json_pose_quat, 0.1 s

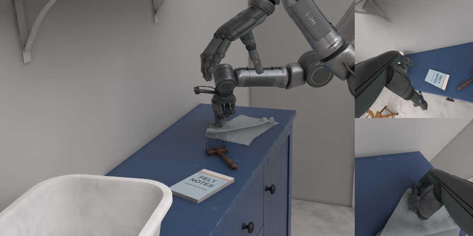R 624 -495 -5, 0 -1 -100, -18 -98 0, 0, tips 21 46 127, 23 63 128, 8 52 85, -12 48 76, -25 47 69. L 709 26 330, 0 0 -100, -100 0 0, 114, tips 18 13 147, 25 -124 148, 5 -124 149, -15 -125 145, -33 -123 122. Camera 1033 1193 608, -14 -94 -31, -98 17 -6
{"right": {"position": [0.624, -0.495, -0.005], "rotation": [0.003, 0.996, -0.093, 0.001], "gripper": 0.000, "thumb": [0.021, 0.046, 0.127], "index": [0.023, 0.063, 0.128], "middle": [0.008, 0.052, 0.085], "ring": [-0.012, 0.048, 0.076], "little": [-0.025, 0.047, 0.069]}, "left": {"position": [0.709, 0.026, 0.330], "rotation": [0.000, 0.707, -0.707, -0.002], "gripper": 0.114, "thumb": [0.018, 0.013, 0.147], "index": [0.025, -0.124, 0.148], "middle": [0.005, -0.124, 0.149], "ring": [-0.015, -0.125, 0.145], "little": [-0.033, -0.123, 0.122]}}

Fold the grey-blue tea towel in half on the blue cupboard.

{"right": {"position": [0.624, -0.494, -0.007], "rotation": [0.001, 0.996, -0.092, 0.000], "thumb": [0.024, 0.067, 0.115], "index": [0.026, 0.044, 0.116], "middle": [0.008, 0.052, 0.081], "ring": [-0.012, 0.048, 0.073], "little": [-0.024, 0.048, 0.066]}, "left": {"rotation": [0.000, 0.707, -0.707, -0.001]}}
